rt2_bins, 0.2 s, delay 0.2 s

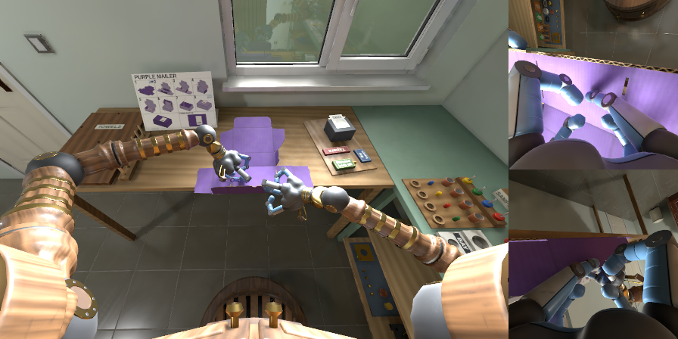R 530 -56 884, 47 71 -53, -9 63 77, 11, tips 0 4 177, 34 0 132, 0 34 132, -34 0 132. L 612 59 834, -10 -44 -89, -76 61 -22, 6, tips 0 -8 173, 34 0 132, 0 -34 133, -34 0 132. Base. Head 0 52. Camera 108 0 1562, 61 0 -79, 0 -100 0

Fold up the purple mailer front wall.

0 121 99 118 125 130 128 237 128 127 128 128 128 128 128 128 128 128 128 128 128 128 128 128 128 128 208 128 130 129 128 128 128 128 128 128 128 128 128 128 128 128 128 128
